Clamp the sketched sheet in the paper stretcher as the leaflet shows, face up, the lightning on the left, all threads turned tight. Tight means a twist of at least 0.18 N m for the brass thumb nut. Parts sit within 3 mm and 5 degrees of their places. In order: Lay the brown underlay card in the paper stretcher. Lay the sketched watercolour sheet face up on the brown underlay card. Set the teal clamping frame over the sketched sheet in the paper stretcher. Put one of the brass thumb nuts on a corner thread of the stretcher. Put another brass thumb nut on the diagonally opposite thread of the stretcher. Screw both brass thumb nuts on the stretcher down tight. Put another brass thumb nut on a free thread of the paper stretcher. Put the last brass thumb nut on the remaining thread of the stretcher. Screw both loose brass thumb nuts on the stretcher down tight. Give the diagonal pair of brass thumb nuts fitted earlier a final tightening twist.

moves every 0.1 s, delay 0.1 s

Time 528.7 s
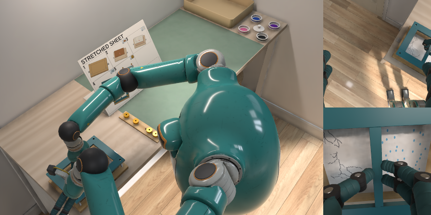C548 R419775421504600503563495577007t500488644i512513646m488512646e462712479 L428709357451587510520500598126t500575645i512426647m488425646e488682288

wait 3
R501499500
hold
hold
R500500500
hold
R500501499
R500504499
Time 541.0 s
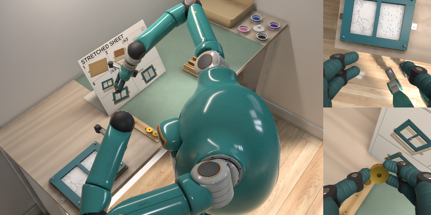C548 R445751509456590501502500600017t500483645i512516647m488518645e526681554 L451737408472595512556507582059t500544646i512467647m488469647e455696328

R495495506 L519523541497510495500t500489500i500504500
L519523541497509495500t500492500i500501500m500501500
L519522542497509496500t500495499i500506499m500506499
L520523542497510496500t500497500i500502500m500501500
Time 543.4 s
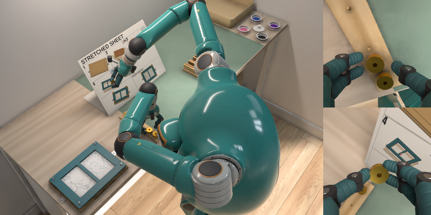C548 R442749512450587500500500600017t500483645i512516647m488518645e530678554 L481784476500600500591500541039t500529645i512472647m488472646e468716404

hold
Rt500514495m500491497 L500500500
Lt500496500i500504500m500504500
Lt500495500i500505500m500505500
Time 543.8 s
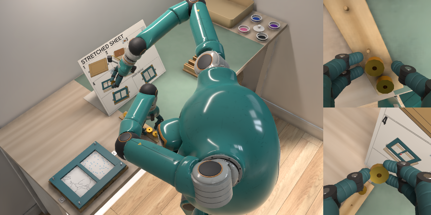C548 R442749512450587500500500600017t500483645i512516647m488518645e530678554 L481786477500600500591500541039t500529645i512472647m488473646e469717404

Li500505500
Lt500495500i500505500m500505500
Lt500496500i500505500m500505500
Lt500496500i500505500m500505500
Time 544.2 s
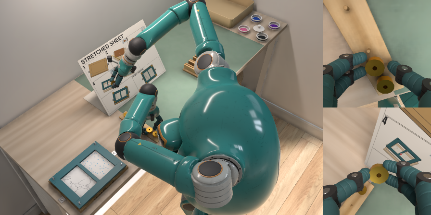C548 R442749512450587500500500600017t500483645i512516647m488518645e530678554 L481786477500600500591500541027t500523645i512478647m488478647e469717404

Lt500496500i500505500m500505500
Lt500496500i500505500m500505500
Lt500501500i500505500m500500499
Lt500499500i500501500m500501500
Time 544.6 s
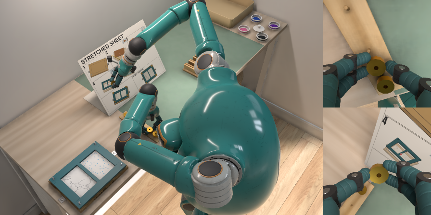C548 R442749512450587500500500600017t500483645i512516647m488518645e530678554 L481786477500600500591500541020t500520646i512483647m488481647e469717404

Lt500491497i500506498m500507498
Lt500482493i500511495m500513496
Lt500478490i500516493m500518493
Lt500482492i500514494m500516494
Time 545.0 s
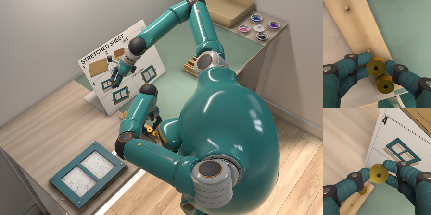C548 R442749512450587500500500600017t500483645i512516647m488518645e530678554 L481786477500600500591500541018t500518645i512484647m488482647e469717404

Lt500487495i500510496m500513495
hold
hold
L501490500
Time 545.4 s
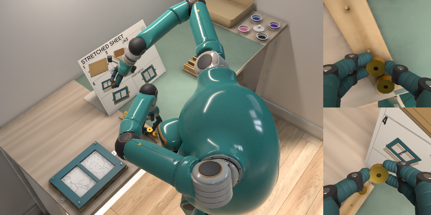C548 R442749512450587500500500600017t500483645i512516647m488518645e530678554 L481786477500600500591500541017t500518645i512485646m488482647e469717404

L501479499
L497473495502498500500
L493472491503496500500
R500500499 L487474485504493499500
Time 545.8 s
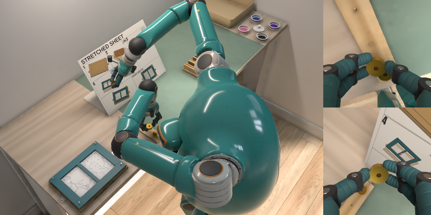C548 R442749512450587500500500600017t500483645i512516647m488518645e530678554 L480777475500600502590500543017t500518645i512485646m488482647e466713403

L483477479506491499500
L478484473508489499500t500485494i500511496m500514495
L474489469510487498500t500486495i500510497m500513496e481507450
L472491467510485498500e484510445
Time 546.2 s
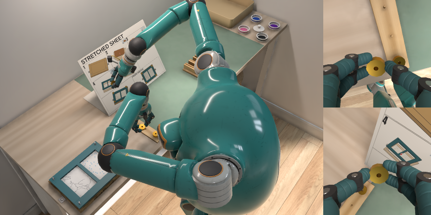C548 R442749511450587500500500600017t500483645i512516647m488518645e530678554 L472768466500599512583494555017t500518645i512485646m488482647e458710389

L472491466510484498500i500510496
L472492465510485498500
L472492465510486499500
L474492464509486500500
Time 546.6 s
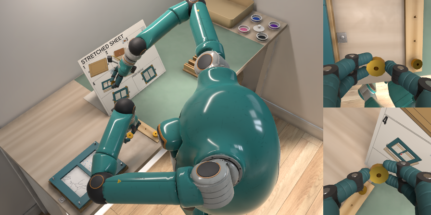C548 R442749511450587500500500600017t500483645i512516647m488518645e530678554 L461765453498597525570484569017t500518645i512485646m488482647e452714365

L477493462507487501500
L479492459504488503500
L481492457502489504500
L483492455500490505500
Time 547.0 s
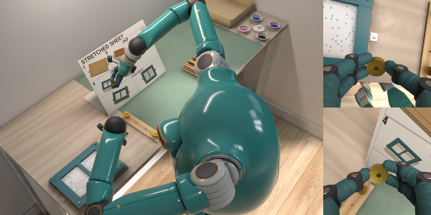C548 R442749511450587500500500600017t500483645i512516647m488518645e530678554 L451761436490593534556477580017t500518645i512485646m488482647e453715343

L484492453498491506500
L485491453497492506500
L486492452497491506500
L486492453497491506500
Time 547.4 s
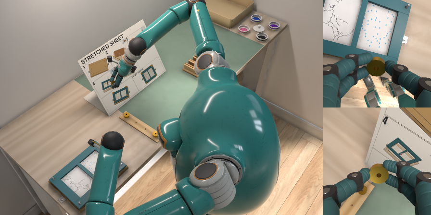C548 R442749511450587500500500600017t500483645i512516647m488518645e530678554 L443757413476592530545484588017t500518645i512485646m488482647e458711324

L486492453497491506500
L485492452497491506500
L485492452497491507500
L486492452497492507500
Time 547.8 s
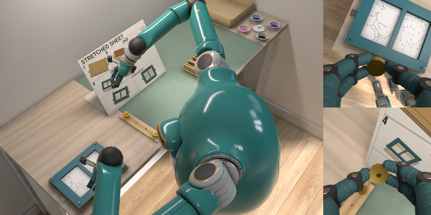C548 R442749511450587500500500600017t500483645i512516647m488518645e530678554 L437754392464591522533491594017t500518645i512485646m488482647e467705308

L486491452497491506500
L486492453497491506500
L486493456497492506500
L492495473498495504500
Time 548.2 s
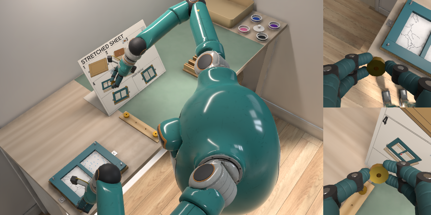C548 R442749511450587500500500600017t500483645i512516647m488518645e530678554 L431750371453587512522498598017t500518645i512485646m488482647e479699295

hold
L500500500
hold
hold
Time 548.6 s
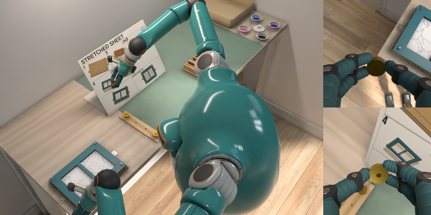C548 R442749511450587500500500600017t500483645i512516647m488518645e530678554 L429749367451586510519500598017t500518645i512485646m488482647e483696291

hold
R495505482501498495500 L494507511498501493500
R489510463501497490500e454522494 L487515521496502485500
R484513455501496488500t500515493i500483493e443524488 L484519526495502482500
R484511456501496488500 L485517525496502483500
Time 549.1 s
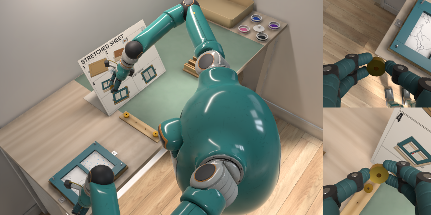C548 R442750506454589500498499600017t500483645i512516647m488518645e520683553 L428751370457590509520500598017t500518645i512485646m488482647e476699297

R487512455501497488500 L487516525496502483500t500486494i500509497m500513495
R488511454501497489500t500515494m500491496 L486516525496503483500
R487512455500497489500 L486518525496503483500
R486512456500496489500 L487517523496502485500
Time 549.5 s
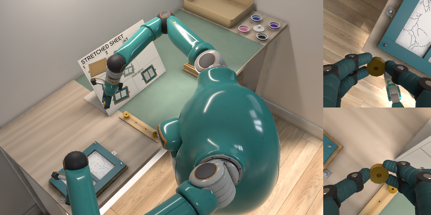C548 R435756484473596500492498600017t500483645i512516647m488518645e497693543 L421760382486599503524500597017t500518645i512485646m488482647e462704314

R487512457501496489500t500513495i500485494m500493498 L492510514497501491500
R487512455501496488500t500512495m500494498
R487511455501497489500
R488511458501497490500
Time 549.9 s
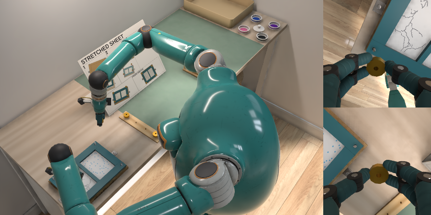C548 R430761468488599500487499599017t500483645i512516647m488518645e478699527 L418765388501600500526500597017t500518645i512485646m488482647e456707325

R493507474500498494500 L500500500
hold
R500500501500500500500t500514494m500492497
hold
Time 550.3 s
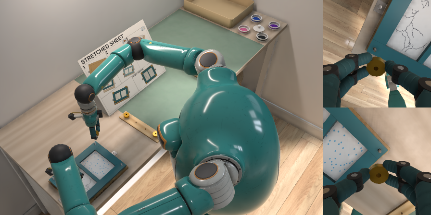C548 R427765454500600500484500599017t500483645i512516647m488518645e470701514 L418765388500600500526500597017t500518645i512485646m488482647e457707325

Ri500484494
hold
hold
R492499502500492500500 L499500499500492500500
